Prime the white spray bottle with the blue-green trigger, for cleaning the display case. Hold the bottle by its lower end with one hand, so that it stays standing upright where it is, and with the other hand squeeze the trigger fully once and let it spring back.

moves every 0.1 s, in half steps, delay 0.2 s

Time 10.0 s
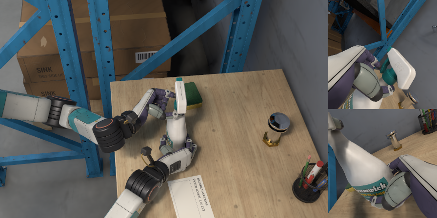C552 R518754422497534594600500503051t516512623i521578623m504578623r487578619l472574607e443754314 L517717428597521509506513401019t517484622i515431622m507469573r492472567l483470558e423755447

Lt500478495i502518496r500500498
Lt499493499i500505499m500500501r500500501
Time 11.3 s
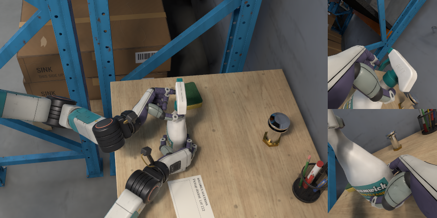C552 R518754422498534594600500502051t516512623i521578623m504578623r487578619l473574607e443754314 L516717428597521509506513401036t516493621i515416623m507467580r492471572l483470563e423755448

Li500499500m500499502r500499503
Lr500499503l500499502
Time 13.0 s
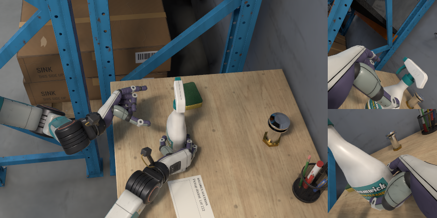C552 R518753421498534594600500503056t515509623i521580623m504580623r487580619l473576607e443754314 L492717426597521509506513401065t515510622i515396618m506464586r492469578l482468571e412766445

R501466434t500493500i500510499m500511500r500511500l500514496
R501462428t500492500i500509498m500511500r500511500
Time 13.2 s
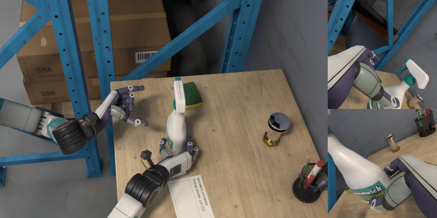C552 R518751417498534594600500502064t515506622i521585623m504584623r487584619l473581607e443754311 L492717426597521509506513401065t515510622i515396618m506464586r492469578l482468571e411767444

R499462429t500494500i500508498m500509500r500509500l499510496
R499466438
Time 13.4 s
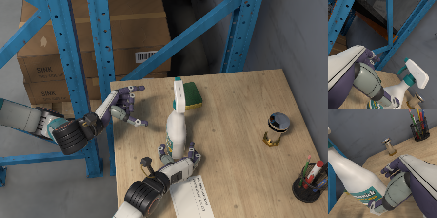C552 R518747409498534594600500502075t515501622i521591622m504591623r487591619l473589604e443752304 L492717426597521509506513401065t515510622i515396618m506464586r492469578l482468571e411767444

R500474450
R501484472
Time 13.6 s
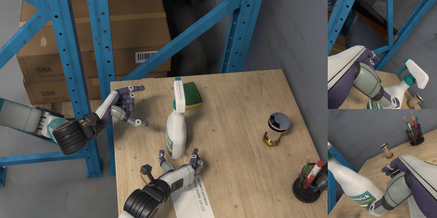C552 R519743401498534594600500502084t515497622i521596621m504597623r487597619l472595602e443750297 L492717426597521509506513401065t515510622i515396618m506464586r492469578l482468571e411767444

hold
hold
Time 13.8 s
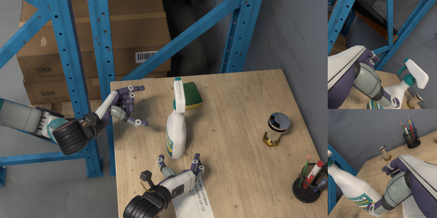C552 R519741396498534594600500502086t515497622i521597621m504598623r487598619l472597601e442748292 L492717426597521509506513401065t515510622i515396618m506464586r492469578l482468571e411767444

hold
R494498500
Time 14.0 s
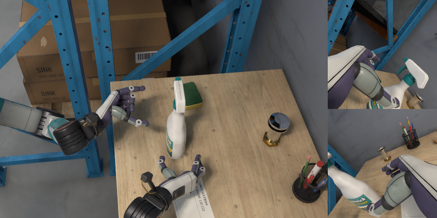C552 R519741396498534594600500502086t515497622i521597621m504598623r487598619l472597601e442748291 L492717426597521509506513401065t515510622i515396618m506464586r492469578l482468571e411767444

hold
hold
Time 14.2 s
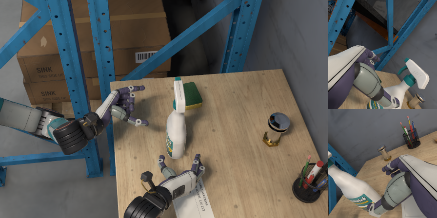C552 R519740396497534594600500503086t515497622i521597621m504598623r487598619l472597601e443748291 L492717426597521509507513401065t515510622i515396618m506464586r492469578l482468571e411767444

hold
hold
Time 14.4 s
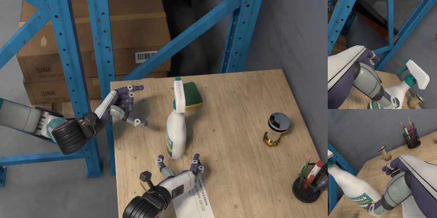C552 R518740396497534594600500503086t515497622i521597621m504598623r487598619l472597601e442748291 L491717426597521509507513401065t515510622i515396618m506464586r492469578l482468571e411767444

L500498497
hold
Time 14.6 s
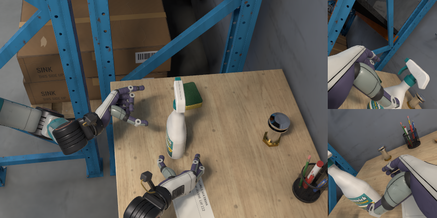C552 R519741396498534594600500503086t515497622i521597621m504598623r487598619l472597601e442748291 L492717426597521509506513401065t515510622i515396618m506464586r492469578l482468571e411767444

R501500501e503494497
Re503494497
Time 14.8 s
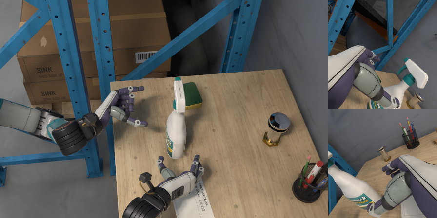C552 R518740395498534594600500502086t515497622i521597621m504598623r487598619l472597601e442748291 L492717425597521509506513401065t515510622i515396618m506464586r492469578l482468571e411767444

L497498500
hold
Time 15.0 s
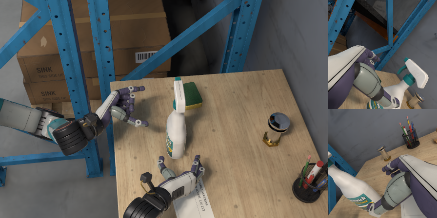C552 R519741396498534594600500502086t515497622i521597621m504598623r487598619l472597601e442747291 L492717426597521509506513401065t515510622i515396618m506464586r492469578l482468571e411767444

hold
L499500501
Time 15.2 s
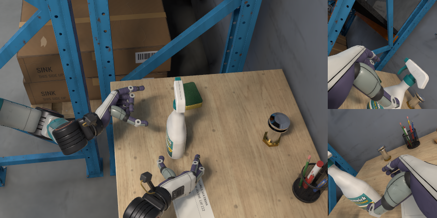C552 R519741396498534594600500503086t515497622i521597621m504598623r487598619l472597601e442747291 L492717426597521509506513401065t515510622i515396618m506464586r492469578l482468571e411767444

hold
R500500500
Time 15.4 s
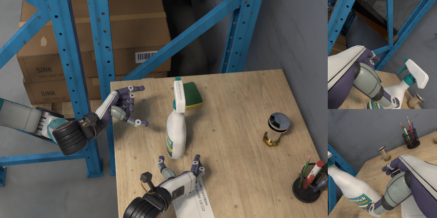C552 R519741396498534594600500503086t515497622i521597621m504598623r487598619l472597601e442747291 L492717426597521509506513401065t515510622i515396618m506464586r492469578l482468571e411767444

hold
hold
hold
hold
hold
hold
hold
hold
hold
hold
hold
hold
hold
hold
hold
hold
hold
hold
hold
hold
hold
hold
hold
hold
hold
hold
hold
hold
L500498500
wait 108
done
